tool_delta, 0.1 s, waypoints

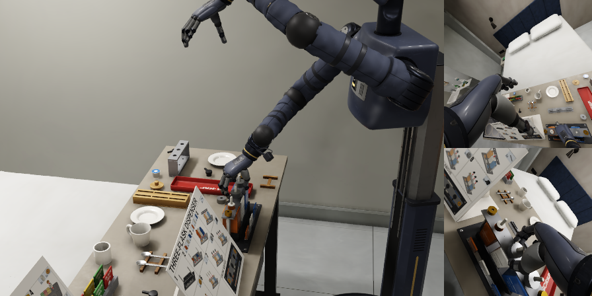R 27 1042 1741, 0 100 1, -96 0 -29, 42, tips 15 19 124, 24 75 125, 6 75 125, -10 40 66, -21 39 59. L -62 507 1758, 0 100 0, 99 0 13, 96, tips 15 12 123, 21 -106 124, 4 -106 125, -13 -107 122, -28 -104 102. Base. Camera 1183, -1 45 89, 100 2 0

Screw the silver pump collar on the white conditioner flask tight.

R499500499499501470489t500504500i500499500m500497500r500500500l500501500 L500500500500500500500 B500500500
